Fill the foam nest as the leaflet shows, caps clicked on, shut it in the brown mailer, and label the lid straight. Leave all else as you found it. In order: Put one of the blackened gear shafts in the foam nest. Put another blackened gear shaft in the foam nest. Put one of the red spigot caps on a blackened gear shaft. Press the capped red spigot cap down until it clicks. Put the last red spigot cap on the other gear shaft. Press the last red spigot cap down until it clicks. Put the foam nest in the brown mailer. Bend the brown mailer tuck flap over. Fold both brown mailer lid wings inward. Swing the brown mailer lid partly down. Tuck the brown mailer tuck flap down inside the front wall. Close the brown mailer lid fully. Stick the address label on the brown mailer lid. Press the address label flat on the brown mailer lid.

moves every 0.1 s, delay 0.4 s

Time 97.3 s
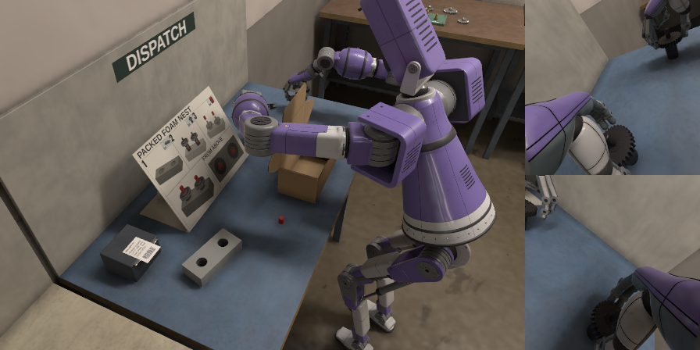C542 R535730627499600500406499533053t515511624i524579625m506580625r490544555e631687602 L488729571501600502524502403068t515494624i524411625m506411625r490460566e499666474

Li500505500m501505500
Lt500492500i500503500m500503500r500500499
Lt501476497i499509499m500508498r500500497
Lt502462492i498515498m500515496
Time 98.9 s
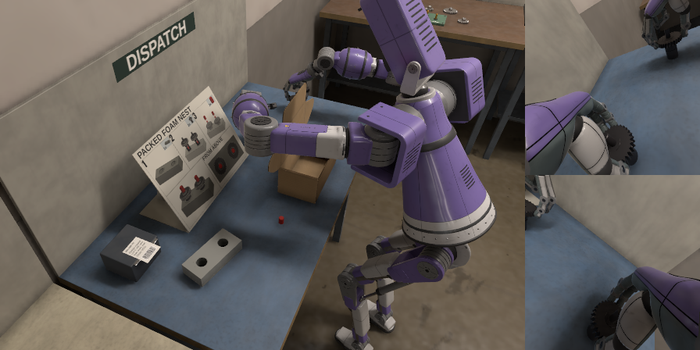C542 R535729627499600500406499533053t515511624i524579625m506580625r490544555e631687602 L488729571502600502524502403053t515488624i524419625m505420625r490459558e499666474

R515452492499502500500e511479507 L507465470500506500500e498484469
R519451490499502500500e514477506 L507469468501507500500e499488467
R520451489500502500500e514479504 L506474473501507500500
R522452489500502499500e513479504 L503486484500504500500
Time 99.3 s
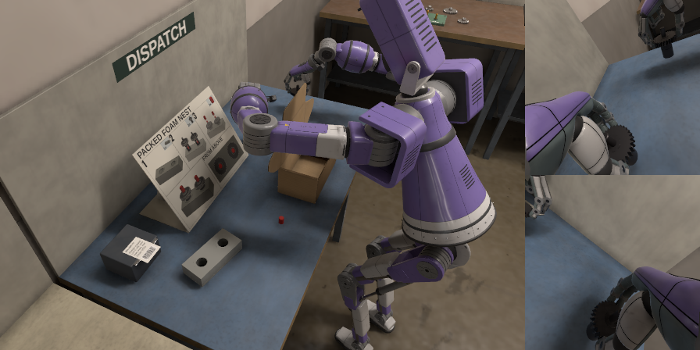C542 R536718627498600500406498534053t515511625i524579625m506580625r490544555e632682604 L488720569502600501520501402053t515488624i524419625m505420625r490458556e499662470

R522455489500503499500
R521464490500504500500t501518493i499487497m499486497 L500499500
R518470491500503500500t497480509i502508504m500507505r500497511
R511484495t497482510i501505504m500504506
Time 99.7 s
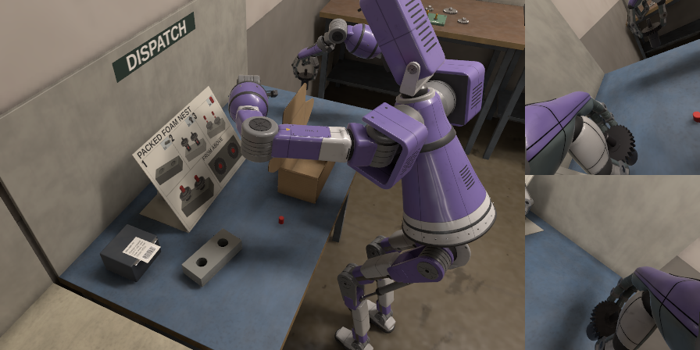C542 R543700624498600499407499537053t515511625i524579625m506580626r490544555e638674606 L491708557502600502511502401053t515488624i524419625m505420625r490457556e498657457

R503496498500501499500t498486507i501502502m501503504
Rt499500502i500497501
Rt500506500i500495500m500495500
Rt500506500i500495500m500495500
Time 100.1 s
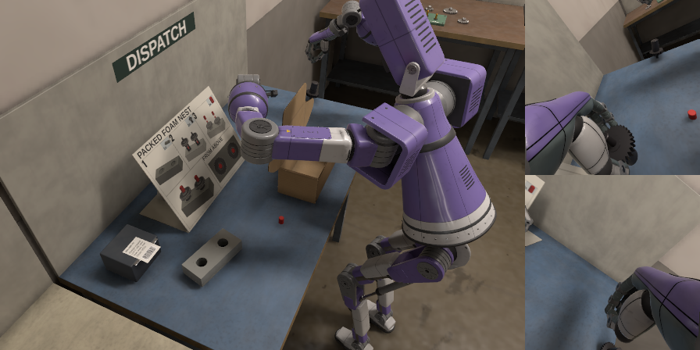C542 R553680619498600501409498542000t517548617i523559623m506556621r490542557e643667607 L491706555502600502509501400053t515488625i524419625m505420625r490457556e498657456

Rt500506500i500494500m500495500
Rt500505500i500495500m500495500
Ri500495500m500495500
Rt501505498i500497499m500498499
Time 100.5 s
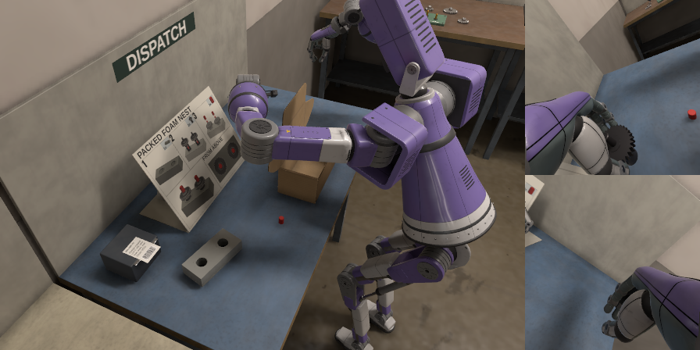C542 R553679618498600501410498543009t515536625i524561626m506559625r490541566e643666607 L491706555502600502509501400053t515488625i524419625m505420625r490457556e498657456

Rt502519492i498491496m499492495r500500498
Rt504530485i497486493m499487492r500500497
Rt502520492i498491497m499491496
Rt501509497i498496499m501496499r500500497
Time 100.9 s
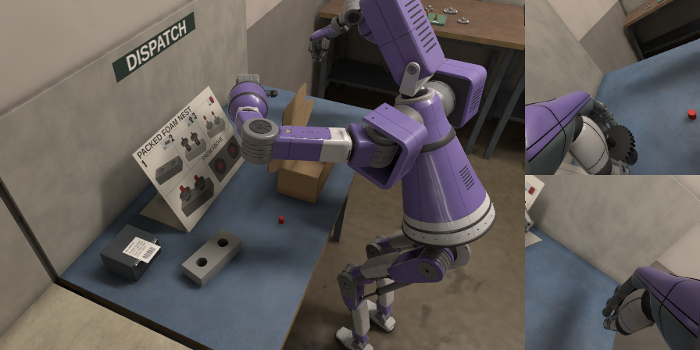C542 R553679618499600501410498543000t515542625i524554626m506553626r490541566e643666607 L491706555502600502509501400053t515488625i524419625m505420625r490457556e498657456

Rt500496501i498500500m502504502r500500497
Ri499499499
Rt499497500i500498499r500501497
R503499498500498500500t499496501i500499500m500504502
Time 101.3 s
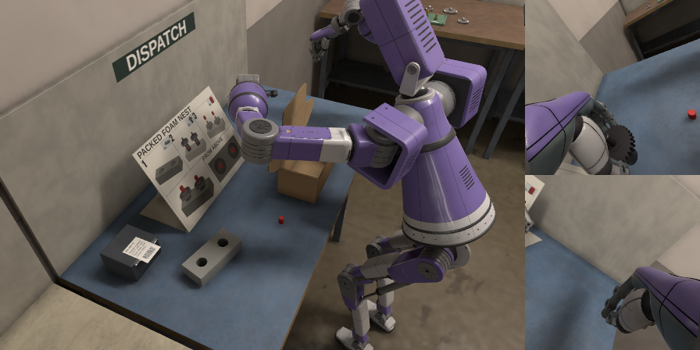C542 R553679618498600501410498543000t515551622i525552625m504548623r490541564e643666607 L491706555502600502509501400053t515488625i524419625m505420625r490457556e498657456

R512499492500490500500t498484503i502510502m500515504r500500501
R521500486500482500500t498464504i503526503m500533505r500499505
R524500484500479500500t498456502i500533501m500536502r500499506
R524500483500478500500t500465499i500527498m500530498r500499505
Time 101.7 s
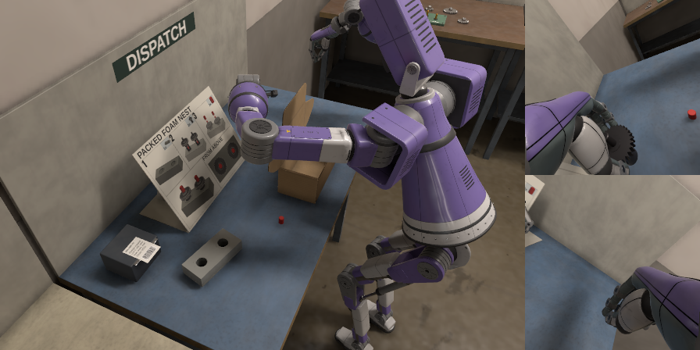C542 R553680618498600501410498543000t516549622i525555626m506549623r490541560e643666607 L491706555502600502509501400053t515488625i524419625m505420625r490457556e498657456

R524500483499478500500i497516497
R524500483499478500500
R525500483499478500500
R522500485500481500500t500499500
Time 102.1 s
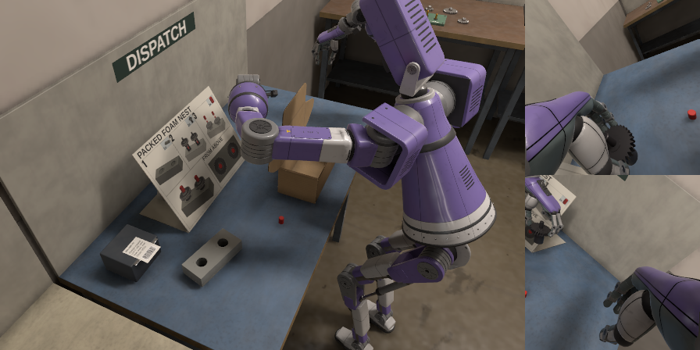C542 R561679613498600501402498522044t514518626i527578629m506578628r490540564e651667607 L491706555502600502509501400053t515488625i524419625m505420625r490457556e498657456

R513500491500488499500t500501501i499499500m501499500
hold
Rt500501500
Lt502460489m501520494r500499500
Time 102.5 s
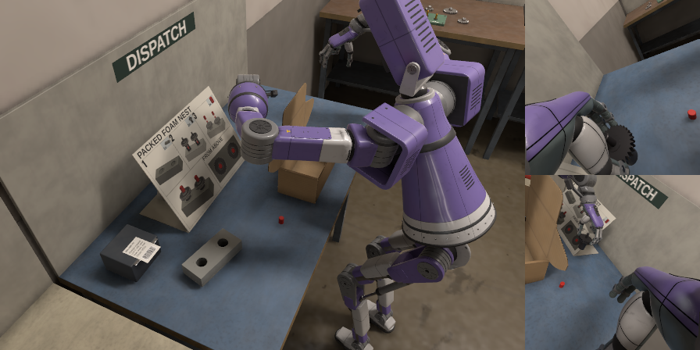C542 R570679607498600500400498492079t515500624i524594626m506594626r490540566e660669605 L491706555502600502509501400053t515488625i524419625m505420625r490457556e498657456

R505500503499502500500
R522503514498510497500
R538507525497517493500
R546509530497520492500
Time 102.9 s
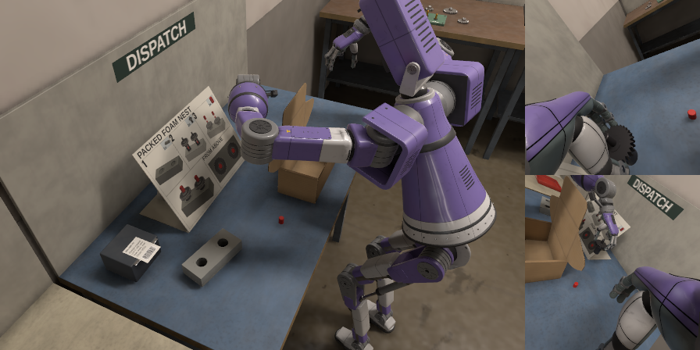C542 R575679604498600500403498478078t515500625i523593626m506594626r490540566e661669605 L491706555502600502509501400053t515488625i524419625m505420625r490457556e498657456

R545508530497519492500
R545508530497520492500
R545508530497520492500
R546509531497520492500
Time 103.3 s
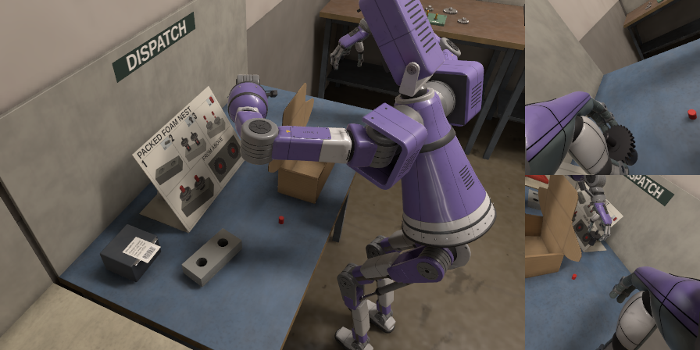C542 R584681610503600497400503492078t515500624i523593626m507593626r490540566e669668603 L491706555502600502509501400053t514488624i524420625m506420625r490456556e498657456

R546509531497520492500
R546509530497520492500
R545508530497519492500
R545508531497519492500
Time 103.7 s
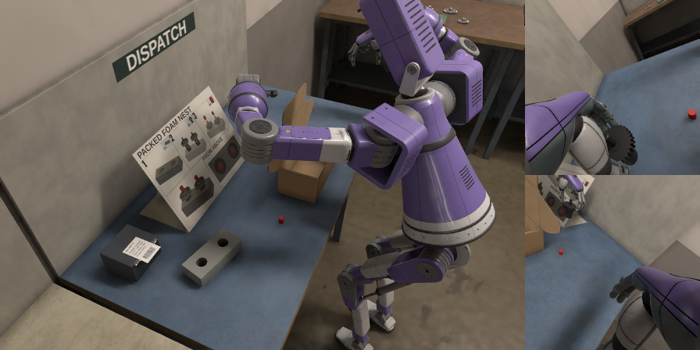C542 R604685623513599490403515521078t515500624i523593626m507593626r490540566e682665597 L491706555502600502509501400053t514488624i524420625m506420625r490456556e498657456

R545509530497519492500
R546509530497520491500
R546509531497520491500 Lt504460489
R545509531497520492500
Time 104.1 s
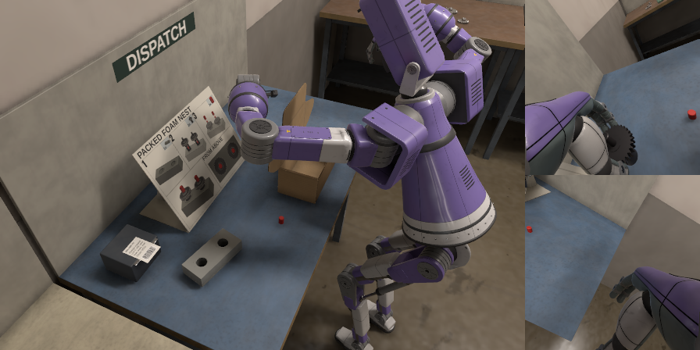C542 R624688636520596479417528548078t515500624i523593626m507593626r490540566e689663593 L491706555502600502509501400053t514488624i524420625m506420625r490456556e498657456

R540507528498517493500e492500507
R523504516499510495500
R507501505
hold
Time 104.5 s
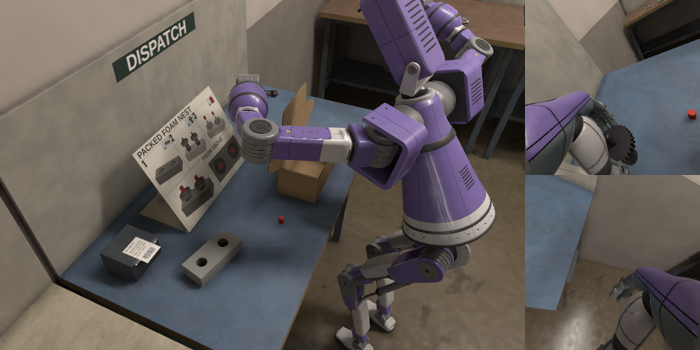C542 R645692649523592467439540568078t515500624i523593626m507593626r490540566e689663593 L491706555502600502509501400053t514488624i524420625m506420625r490456556e498657456

hold
hold
hold
B499500504
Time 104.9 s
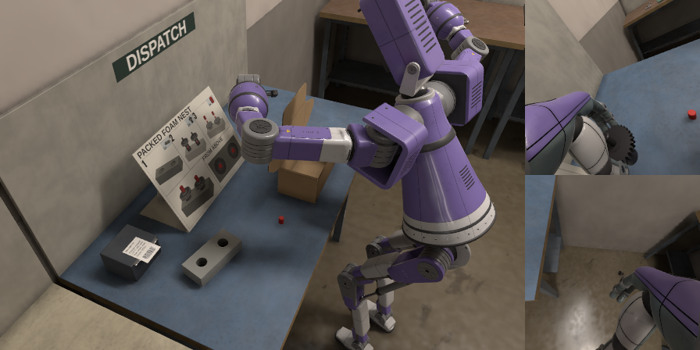C542 R656694656523589460454546576078t515500624i523593626m507593626r490540566e687663595 L491706555502600502509501400053t515488625i524420625m506420625r490456556e498657456

Lt505460489i497521496 B498502513
B496503525
R500499499 B494504537
B492506549
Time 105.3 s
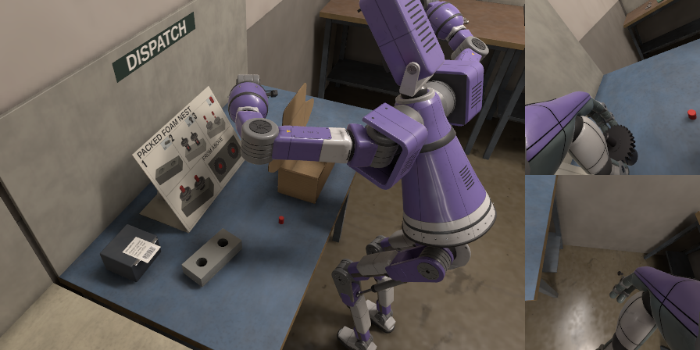C542 R655694657523589461454545576078t515500624i523593626m507593626r490540566e687663595 L491706555502600502509501400053t515488625i524420625m506420625r490456556e498657456

B490507559
B488507565
B487508572
B487509574
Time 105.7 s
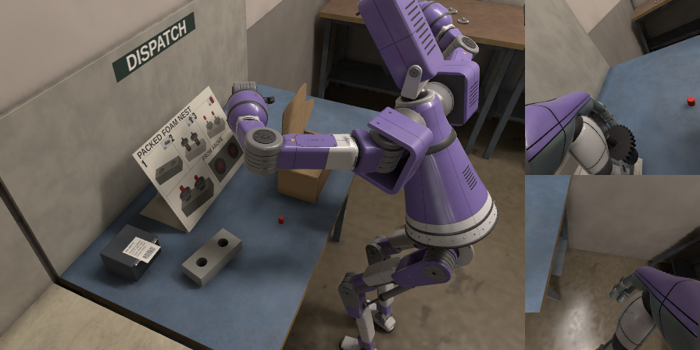C542 R640694657527589463447545572078t515500624i523593626m507593626r490540566e679663597 L486706541502600502518501402053t516488625i523419625m506420625r490456556e501657446

B487509576
B487508575
B488507569
B489507566
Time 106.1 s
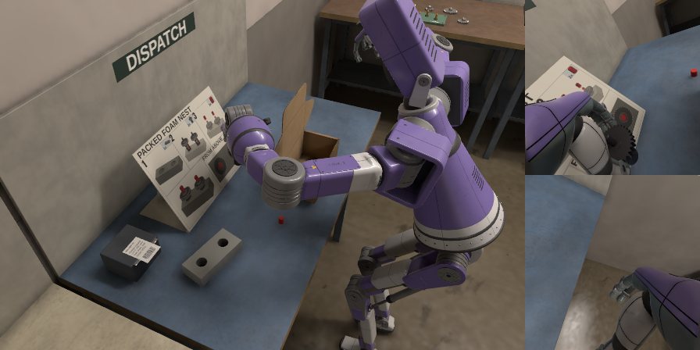C542 R606694651534589470434545559078t515500624i523593626m507593626r490540566e657663600 L479706505502600502538501407053t516488625i523419625m506420625r490456556e512657417

B490506557
Lt502460489 B492506549
B494504537
B496503525
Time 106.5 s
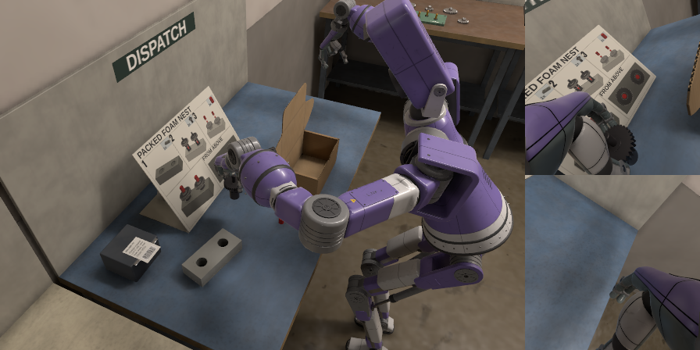C542 R571694636540589478422545543078t515500624i523593626m507593626r490540566e631663599 L479706466501600503558502418053t516488625i523419625m506420625r490456556e532657387

B498502512
hold
hold
hold
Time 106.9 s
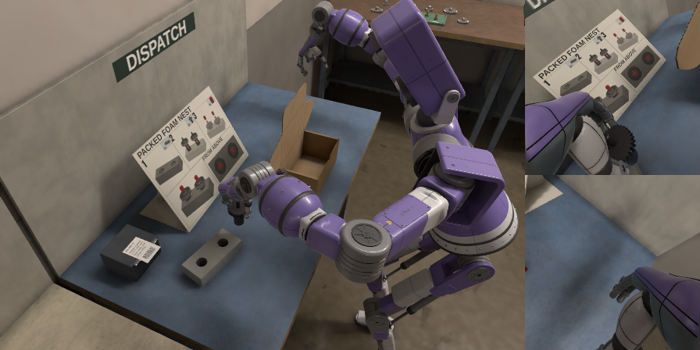C542 R551694624542589484417545532078t515500624i523593626m507593626r490540566e614663594 L483706443501600503568502427053t516488625i523419625m506420625r490456556e548657370

hold
hold
L488502490500497500500
L475506479500493500500
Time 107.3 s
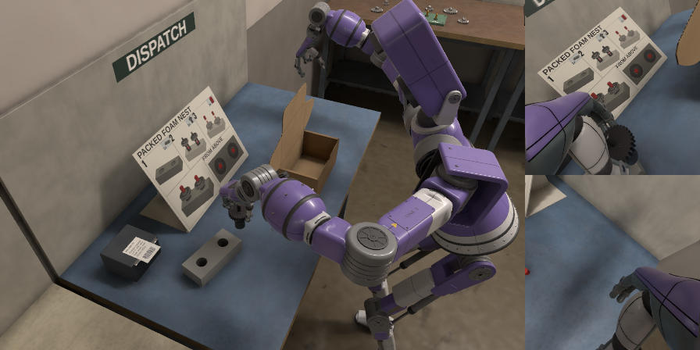C542 R550694623543589484416545531078t515500624i523593626m507593626r490540566e612663593 L484706441501600503569501428053t516488625i523419625m506420625r490456556e551657368

L468509473500493500500
L468508473500494500500
L467507472499495500500
L468506472500494501500
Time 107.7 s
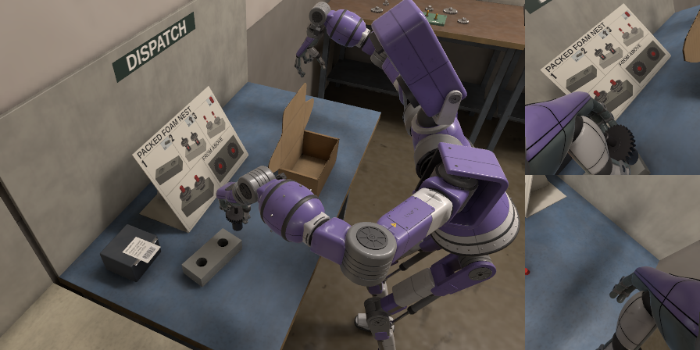C542 R550694623542589484416545531078t515500624i523593626m507593626r490540566e612663593 L480707438501600503571501430053t516488625i523419625m506420625r490456556e551657368

L472506475500493501500
L478507480500494501500e493502509
L488504489500496501500t501460489i499521496
L496500496
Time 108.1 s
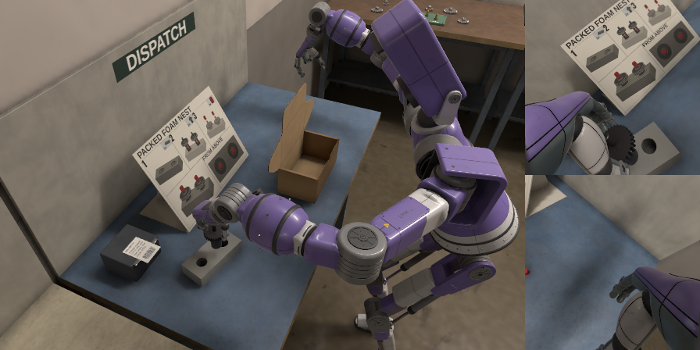C542 R550694623542589484416545531078t515500624i523593626m507593626r490540566e612663593 L466711426501600502577501437053t516488625i523419625m506420625r490456556e548661371

hold
hold
hold
Lt504460489
